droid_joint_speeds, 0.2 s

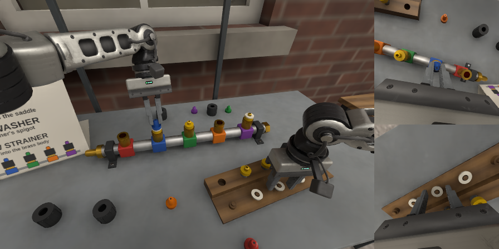R joints 90 71 -104 129 -99 79 -120, 330 -268 849, 0 0 -100, 2 100 0, 45. L joints 99 8 -104 50 -58 99 -127, 500 56 949, -37 -8 -93, -20 98 0, 15. Torso joints 365. Base. Camera 124 -7 1247, 76 -6 -65, -8 -100 0

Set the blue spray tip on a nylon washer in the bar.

[0.00, 0.00, 0.00, 0.00, 0.00, 0.00, 0.00, 0.76, 0.01, 0.00, 0.00, 0.00, 0.00, 0.01, 0.00, 0.56, 0.000, 0.000, 0.000, 0.00]
